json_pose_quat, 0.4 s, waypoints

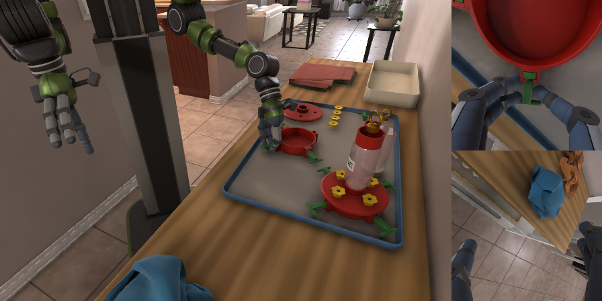R 492 -149 228, 64 11 -76, 77 -4 64, 126, tips 0 -75 146, 12 74 147, -12 74 147. L 387 337 34, -2 0 -100, 100 -1 -2, 13, tips 0 17 145, 12 -13 146, -12 -13 146. Base. Camera 1016 -7 510, -78 25 -57, 33 94 -5
{"right": {"position": [0.492, -0.149, 0.228], "rotation": [0.199, 0.662, 0.665, 0.282], "gripper": 0.126, "thumb": [0.000, -0.075, 0.146], "index": [0.012, 0.074, 0.147], "middle": [-0.012, 0.074, 0.147]}, "left": {"position": [0.387, 0.337, 0.034], "rotation": [0.010, -0.709, -0.705, 0.007], "gripper": 0.013, "thumb": [0.000, 0.017, 0.145], "index": [0.012, -0.013, 0.146], "middle": [-0.012, -0.013, 0.146]}, "base": [0.000, 0.000, 0.000]}

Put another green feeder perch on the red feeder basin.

{"left": {"position": [0.387, 0.339, 0.041], "rotation": [0.009, -0.709, -0.706, 0.008], "gripper": 0.024, "thumb": [0.000, 0.020, 0.145], "index": [0.012, -0.019, 0.146], "middle": [-0.012, -0.022, 0.146]}}
